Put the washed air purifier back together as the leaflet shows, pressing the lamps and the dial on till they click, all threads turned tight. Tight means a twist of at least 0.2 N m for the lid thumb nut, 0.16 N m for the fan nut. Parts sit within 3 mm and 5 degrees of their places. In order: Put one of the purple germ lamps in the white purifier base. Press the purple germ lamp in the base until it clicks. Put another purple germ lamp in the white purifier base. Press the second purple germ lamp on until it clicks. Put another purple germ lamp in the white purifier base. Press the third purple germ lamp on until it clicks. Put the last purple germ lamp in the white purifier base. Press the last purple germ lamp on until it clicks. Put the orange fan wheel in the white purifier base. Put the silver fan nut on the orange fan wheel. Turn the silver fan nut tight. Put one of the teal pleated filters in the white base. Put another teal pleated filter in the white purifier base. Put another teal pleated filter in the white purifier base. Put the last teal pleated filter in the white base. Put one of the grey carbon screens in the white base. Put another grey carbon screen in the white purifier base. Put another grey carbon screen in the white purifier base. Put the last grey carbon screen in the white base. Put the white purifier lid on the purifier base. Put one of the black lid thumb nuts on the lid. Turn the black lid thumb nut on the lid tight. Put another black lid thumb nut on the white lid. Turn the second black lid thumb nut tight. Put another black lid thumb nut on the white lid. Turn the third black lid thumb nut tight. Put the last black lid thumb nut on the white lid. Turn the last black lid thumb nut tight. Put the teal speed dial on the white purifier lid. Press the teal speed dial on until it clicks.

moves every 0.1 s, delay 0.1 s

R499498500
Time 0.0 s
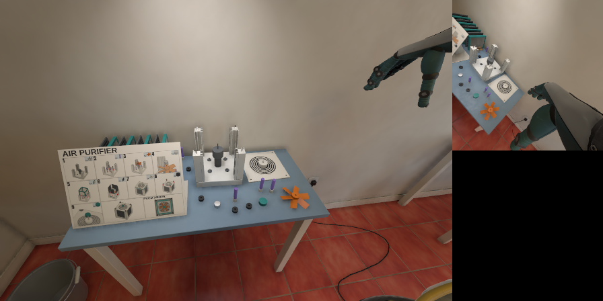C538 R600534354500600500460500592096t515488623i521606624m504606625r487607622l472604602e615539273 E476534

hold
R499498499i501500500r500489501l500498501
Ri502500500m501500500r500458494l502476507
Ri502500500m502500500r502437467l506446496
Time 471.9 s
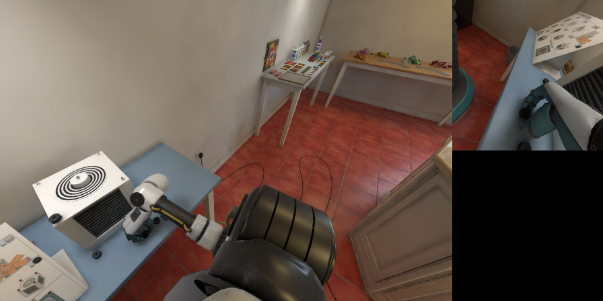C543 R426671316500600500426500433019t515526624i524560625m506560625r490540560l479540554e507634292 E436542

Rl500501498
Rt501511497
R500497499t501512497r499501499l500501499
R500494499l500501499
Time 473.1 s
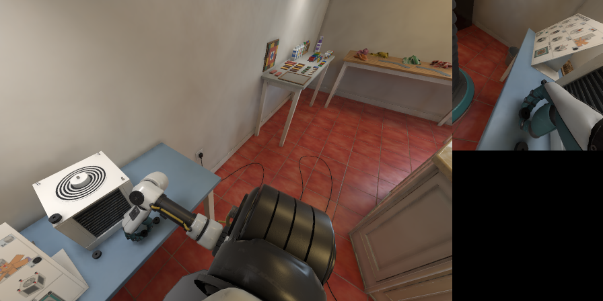C543 R426669316500600500426500433018t515527624i524560625m507560625r490543556l478541551e507634293 E436542

R500486500e501487502
R500478500e501479502
R500473499e501476501
R500473498e501476501
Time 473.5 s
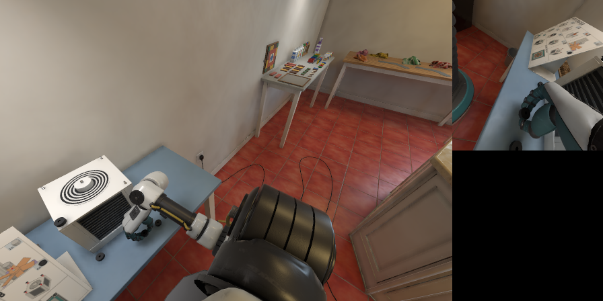C543 R425668317500600500426500433018t515527624i524560625m507560625r490543556l478541551e506635294 E436542

R500476498e501477500
R500480499e501478500
R500480499e501478501
R500479499e501478501
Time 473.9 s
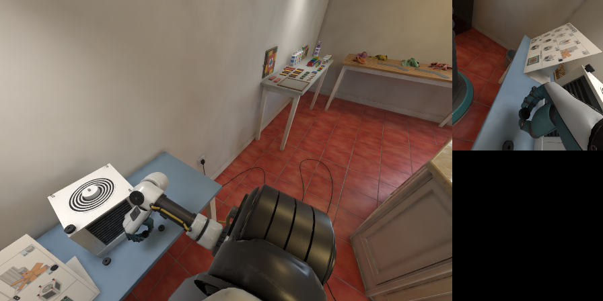C542 R423668318500600500426500433018t515527624i524560625m507560625r490543556l478541551e504634294 E436542

R500482499e501479500
R500489499e502483499
hold
hold
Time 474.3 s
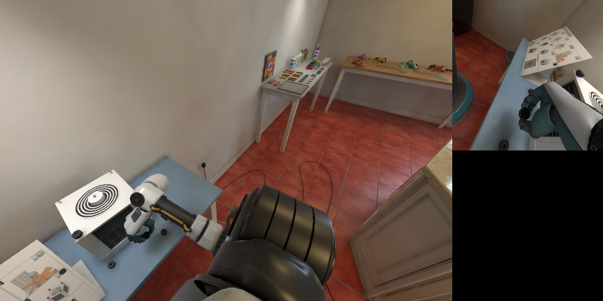C542 R422670318500600500426500433018t515527624i524560625m507560625r490543556l478541551e503634294 E436542

hold
hold
R500497499
R500495499
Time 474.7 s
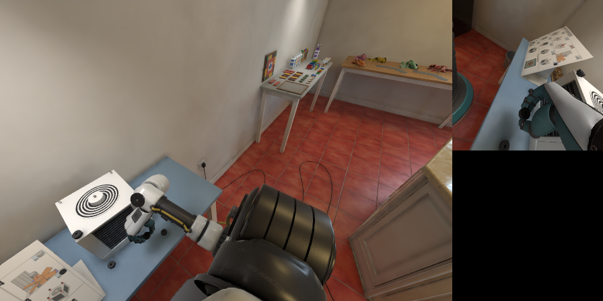C542 R423670318500600500426500433018t515527624i524560625m507560625r490543556l478541551e504633294 E436542

R500489499
R499478502
R499466507500498500500
R496458514500496500500
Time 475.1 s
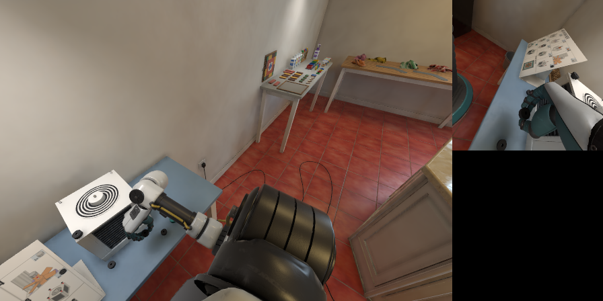C542 R422663319500600500426500433018t515527624i524560625m507560625r490543556l478541551e503633295 E436542

R490456522500493500500
R484458528500491499500t502514497
R479459531499491499500
R478464532499493500500
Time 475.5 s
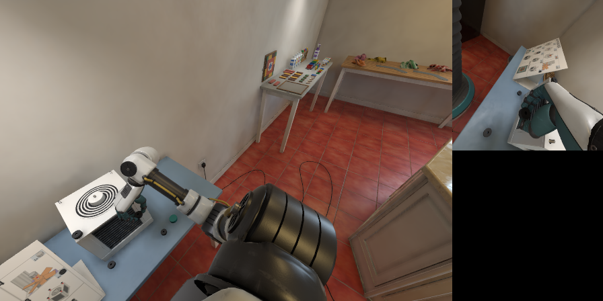C542 R417646329500600500434500425018t515527624i524560625m507560625r490543556l478541551e495626308 E436542

R480471533500498500500
R485480530
R491490521
R495497511
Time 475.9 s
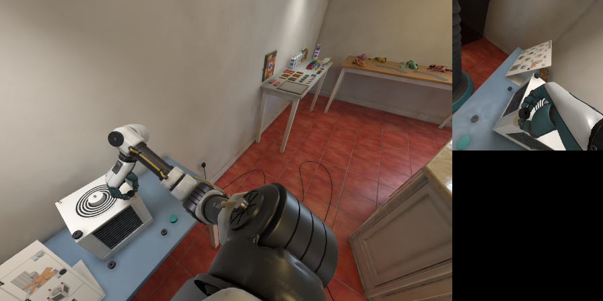C542 R410635343501600499437500423018t515527624i524560625m507560625r490543556l478541551e482614318 E436542

hold
hold
R501498498
hold
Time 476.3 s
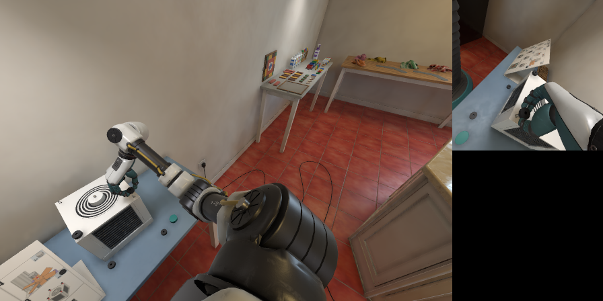C542 R409635345500600500436500423018t515527624i524560625m507560625r490543556l478541551e480612320 E436542

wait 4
R500499498
R500501498
R500503497
R500503498
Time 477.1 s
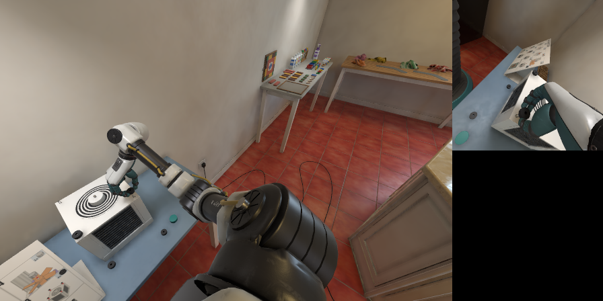C542 R409636345501600500436500423018t515527624i524560625m507560625r490543556l478541551e480612319 E436542

R500503498
R500503498
R500504498
R500504499
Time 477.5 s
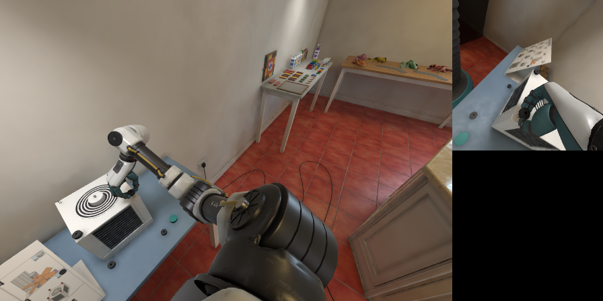C542 R409638344501600500436500423018t515527624i524560625m507560625r490543556l478541551e480613319 E436542

R501503499
R501503499
R501504499
R500504498
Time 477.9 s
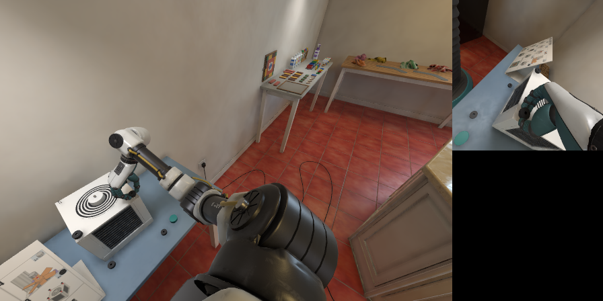C542 R409641345500600500436500423018t515527624i524560625m507560625r490543556l478541551e481614318 E436542

R500503498
R501502498
R501498499
hold
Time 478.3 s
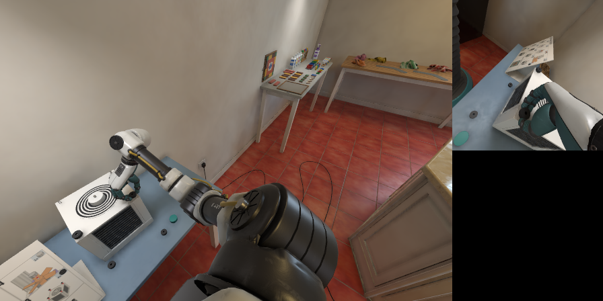C542 R409642345500600500436500423018t515527624i524560625m507559625r490543556l478541551e480614318 E436542

hold
hold
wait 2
R501499499500518500500
R501499498501537500500
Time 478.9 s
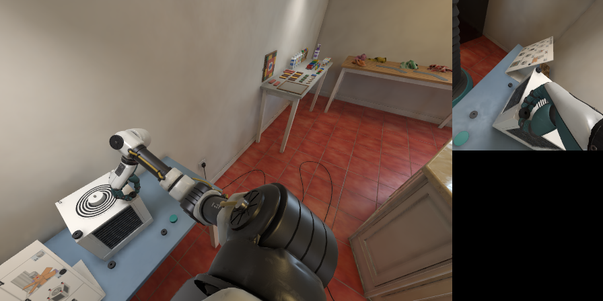C542 R409642345500600500436500423018t515527624i524560625m507559625r490543556l478541551e481614318 E436542

R501498498501543500500
R501498498500544500500
R500499498500544500500
R500499498501545500500
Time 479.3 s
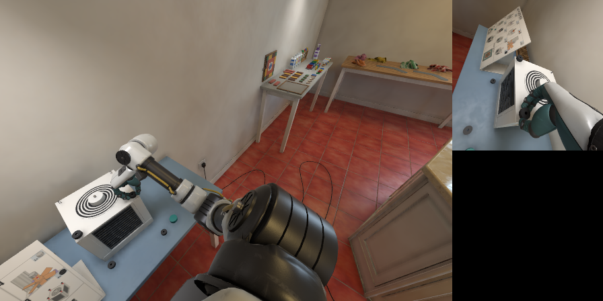C542 R409642345501600500404501471018t514527624i524560625m507560626r490543556l478541551e491622312 E436542

R500498498501545500500
R501498498500541500500
R501498497500526500500m499491496
hold
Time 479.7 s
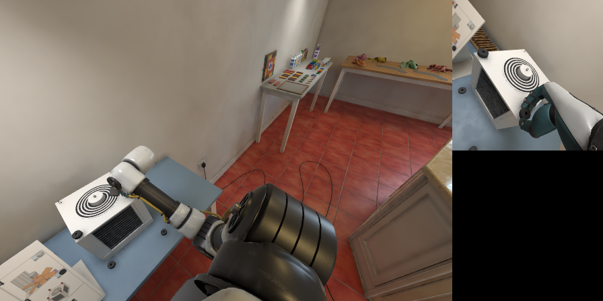C542 R409642345500600499406500534018t514527624i524559625m507561626r490543556l478541551e489629297 E436542

hold
hold
R502499498500493500500t503510498i499495499m500493497
R503500499500485500500t501503499i500498499m500497499
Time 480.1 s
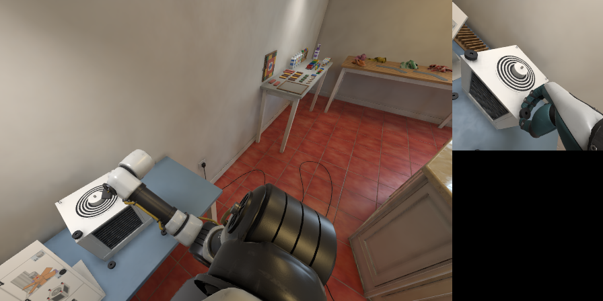C542 R409642345500600500409500542018t514527624i524559625m506561626r490543556l478541551e488629294 E436542

R504500499500481500500t499499500i500501500m500501500
R505500498500481499500t498497500i500502500m500503500
R505500498500481499500t498494500i499503500m500505500
R505500498500481500500t500485500i500517499m500519499r500498503l500500503
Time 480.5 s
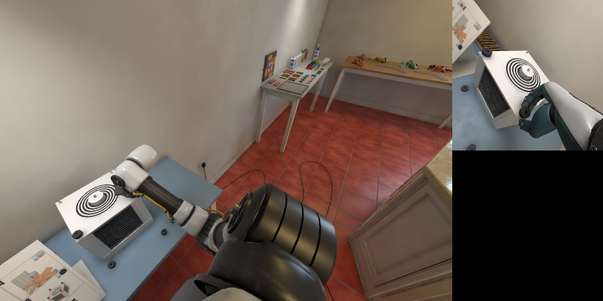C542 R410642345500600500402500519022t514526624i524564626m507563626r490543556l478541551e492628302 E436542

R505499499500481500500t501478500i499529498m499530498r500497504l500499503
R505498500500481500500t501484500i499526497m499524498r500499505l501498506
R503497501500481500500i499511500m500509500r500499503l500499503
R503497501500482500500i500499501m500499501l500500503
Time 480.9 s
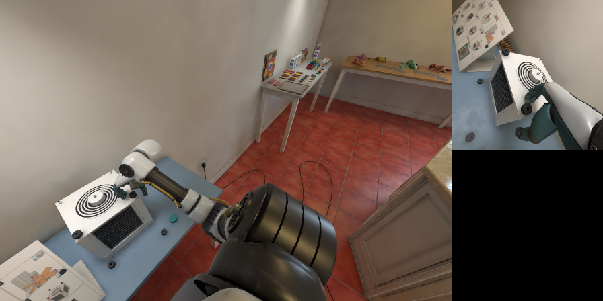C542 R411642345500600501400500491069t514506625i524591625m506591625r490541560l478540555e495625310 E436542

R503498501500482500500i500496501m500497501r500500502l500500502
R502498502500482500500i500497500m500498500r500500502
R502498502499482500500r500500502
R503497503500483501500r500500502l501500501
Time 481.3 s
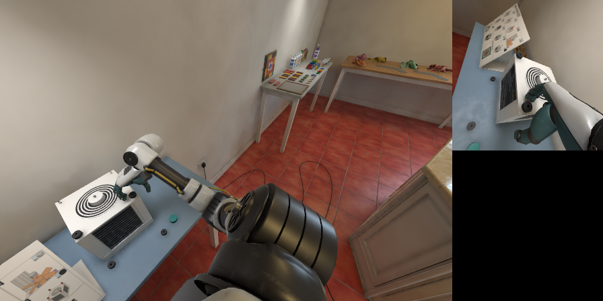C542 R413642346500600501407500464070t515504624i523589625m506590625r490541563l478540558e495621316 E436542

R505498504500489500500r500500502
R507498505r500500502
R502498509500500500500l500499501
R497498512
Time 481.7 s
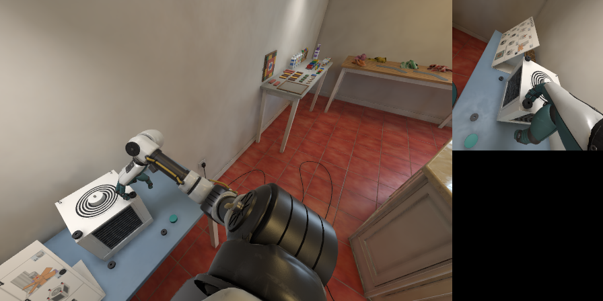C542 R414642349500600500414500449070t515504624i523590625m506589625r490540565l479540559e495618320 E436542

R500498515
R506499516i499495501
R514499512i499493501
R519499504i500491501
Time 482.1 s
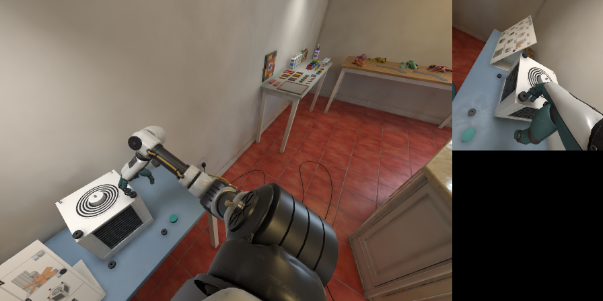C542 R415642355500600500414500449073t515504624i524595625m506589625r490540566l479539560e495616323 E436542

R519499493i501491501
R516498483i502494500
R512498478i502498500
R509499479i501501500
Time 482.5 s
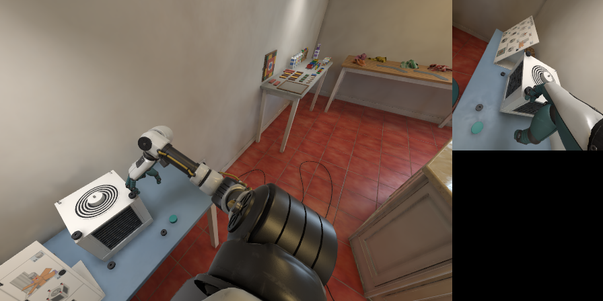C542 R421642353500600500414500449068t515504624i523585626m506589625r490540566l479539560e503616324 E436542

R500500479i500504500
R491501481m502507501
R484501487i500503500m502509501
R480501496m501512501
